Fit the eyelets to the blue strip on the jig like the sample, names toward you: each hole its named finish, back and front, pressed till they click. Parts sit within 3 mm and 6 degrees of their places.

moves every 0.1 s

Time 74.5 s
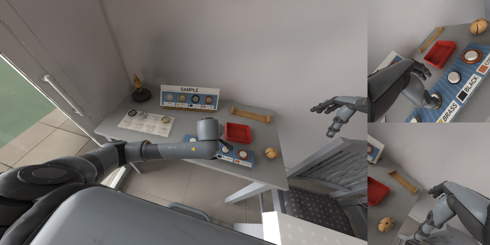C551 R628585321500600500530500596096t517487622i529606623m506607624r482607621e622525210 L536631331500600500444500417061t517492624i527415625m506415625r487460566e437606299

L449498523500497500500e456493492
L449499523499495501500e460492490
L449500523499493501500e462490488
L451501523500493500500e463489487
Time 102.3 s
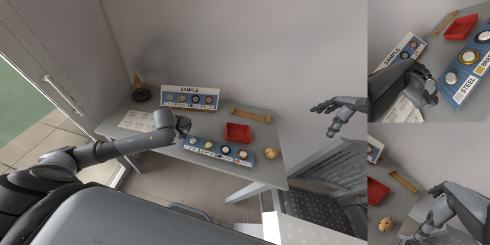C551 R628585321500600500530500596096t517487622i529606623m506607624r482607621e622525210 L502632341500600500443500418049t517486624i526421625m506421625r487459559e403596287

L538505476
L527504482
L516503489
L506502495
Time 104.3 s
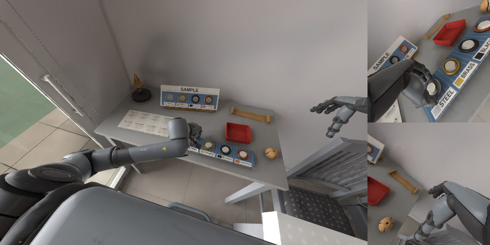C551 R628585321500600500530500596096t517487622i529606623m506607624r482607621e622525210 L513636334500600500444500417046t517485624i526422625m506423625r487460566e413603288

L500490500t500495499i500503499m500502499
L500496500t501481496i499510498m500509497r500500498
Lt500498500i500503500m500503500r500500501
L500501500t501493499i500505500m500505500r500500499
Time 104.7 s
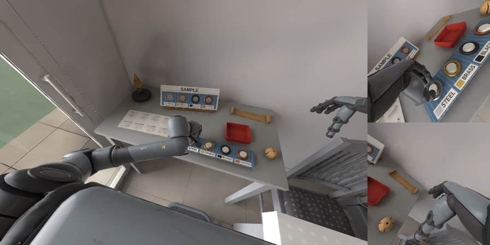C551 R628585321500600500530500596096t517487622i529606623m506607624r482607621e622525210 L513634334500600499444499417025t517472622i526430624m506430623r487460566e413603289

L500502500t502480494i499512497m500511497r500500498
L500502499t500504501i500499500m500499501r500500501
hold
L500501500r500500502
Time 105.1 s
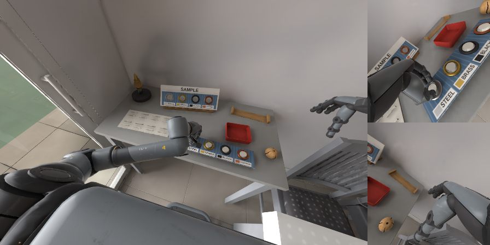C551 R628585321500600500530500596096t517487622i529606623m506607624r482607621e622525210 L513635334500600500444500417028t517474623i526430624m506430625r487460567e413603289

hold
Lm500499500
hold
L499502499
L498506498
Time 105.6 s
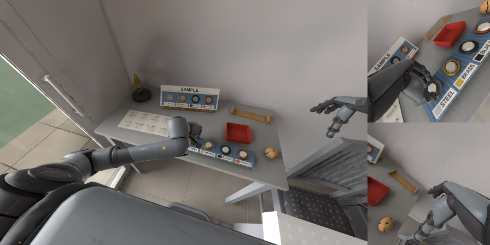C551 R628585321500600500530500596096t517487622i529606623m506607624r482607621e622525210 L512635334500600499443499418032t517478624i526429624m506429625r487460567e413603289

L498511499
L499515500
L499519499500500500500
L499523499t500499500e498502496
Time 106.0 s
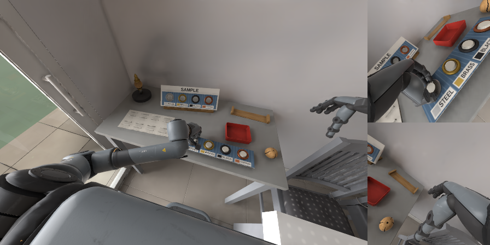C551 R628585321500600500530500596096t517487622i529606623m506607624r482607621e622526211 L513637335501600502443502418033t517479624i526429624m506430623r487460567e413604288

L499524499m500498502
Lt501495500i500501500m500499502r500500499
Lt501492499i500502500m500500501r500500498
Lr500500497
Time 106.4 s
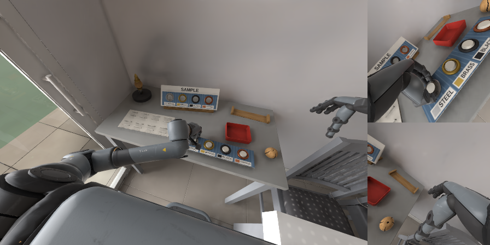C551 R628585321500600500530500596096t517487622i529606623m506607624r482607621e622526211 L513637335501600502443502418033t516479623i526430624m506430622r487460565e413603290

L498522499
L498517499t501495500i500500499m500499502
L498508500t501500500i500497500m500497502r500500502
L497491500t501509500i501490500m500490502r500500503
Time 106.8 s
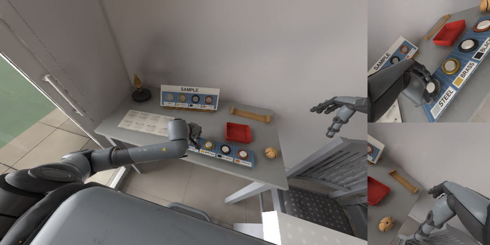C551 R628585321500600500530500596096t517487622i529606623m506607624r482607621e622525210 L512636334500600500443500418034t516478623i526428624m506429623r487460565e412603289

L495471501t501516501i501485501m500483502
L489454504t500520500i502482500m500480500
L481451505t500519500i502482500m500482500
L477454507t500517499i501486500m500483500
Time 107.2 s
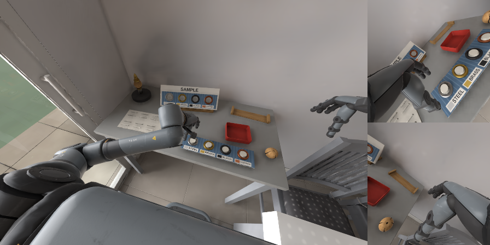C551 R628584321500600500530500596096t517487622i529606623m506607624r482607621e622525210 L506618336500600500443501417081t517502624i528405625m506405625r487460567e409599292

L478460508t500514498i501489499m500486500
L484472506i501493499e490485505
L490484503i501494499
L495492501
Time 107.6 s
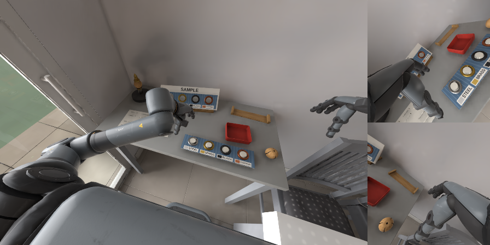C551 R628585321500600500530500596096t517487622i529606623m506607624r482607621e622525210 L500607338500600500443500418096t517512622i529394623m506393624r487460567e405593293

hold
hold
hold
hold
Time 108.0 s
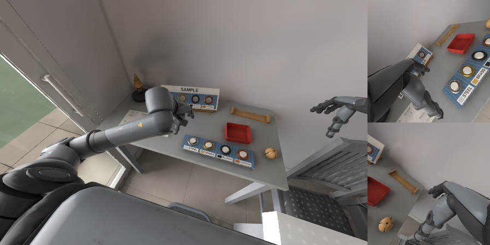C551 R628585321500600500530500596096t517487622i529606623m506607624r482607621e622525210 L500607338500600500443500418096t517513622i529395624m506393624r487460567e405593293

hold
hold
hold
hold
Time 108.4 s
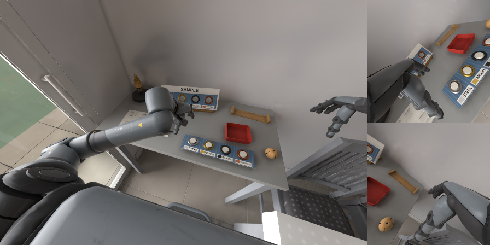C551 R628585321500600500530500596096t517487622i529606623m506607624r482607621e622525210 L500607338500600500443500418096t517513622i529395624m506393624r487460567e405593293

done
